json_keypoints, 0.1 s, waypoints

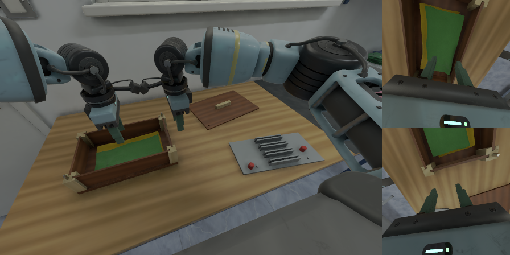R 531 -90 161, -1 0 -100, 100 1 -1, 45. L 533 97 164, 0 1 -100, -100 -1 0, 45. Base. Head -18 45. Camera 187 -24 483, 67 -22 -71, -31 -95 0
{"right": {"points": [531.9, -89.7, 280.9, 498.0, -90.0, 161.2, 563.5, -89.4, 160.6]}, "left": {"points": [533.7, 95.6, 283.9, 500.8, 96.3, 163.9, 566.0, 96.7, 163.8]}, "base": [0.0, 0.0, 0.000], "head": [-0.314, 0.788]}

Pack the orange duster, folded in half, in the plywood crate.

{"right": {"points": [531.9, -90.4, 280.7, 497.9, -90.4, 161.1, 563.4, -89.8, 160.4]}, "left": {"points": [533.4, 94.7, 283.4, 500.5, 95.5, 163.5, 565.8, 95.9, 163.3]}, "base": [-3.6, -43.6, -0.001], "head": [-0.322, 0.784]}
